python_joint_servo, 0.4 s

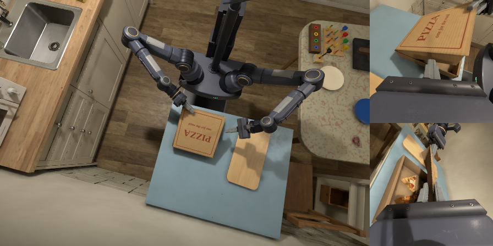R joints 84 44 100 135 3 13 -130, 380 -74 1006, 44 86 -26, 54 -1 84, 16. L joints 72 37 86 109 -14 49 -61, 441 151 977, 23 -74 -63, -95 -30 0, 0. Torso joints 420. Base. Camera 647 -54 1969, -19 -5 -98, -24 97 0
right.servo_j([1.461, 0.761, 1.748, 2.363, 0.060, 0.223, -2.269])
right.gripper.move(0.016)
left.servo_j([1.252, 0.639, 1.504, 1.905, -0.236, 0.852, -1.062])
left.gripper.move(0.000)
torso.move(0.420)
base.move(0.000, 0.000, 0.000)

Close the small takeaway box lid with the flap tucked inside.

right.servo_j([1.512, 0.774, 1.777, 2.402, 0.052, 0.222, -2.272])
right.gripper.move(0.055)
left.servo_j([0.915, 0.503, 1.326, 1.687, -0.315, 1.075, -0.892])
